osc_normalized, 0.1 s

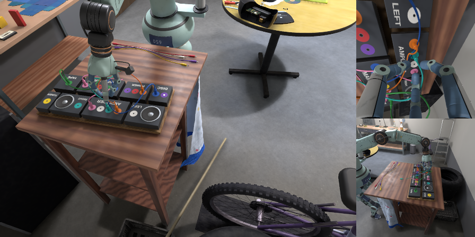R 715 48 977, 24 -12 -96, 86 -44 27, 24, tips 0 -20 147, 17 10 147, -17 10 147. Base. Camera 1146 456 1478, -60 -21 -77, -27 96 -5

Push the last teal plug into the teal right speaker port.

[0.000, 0.000, 0.000, 0.000, 0.000, 0.000, 0.70, 0.000, 0.000, 0.000, 0.000, 0.000, 0.000, 0.000, 0.000, 0.000, 0.000, 0.000, 0.000]
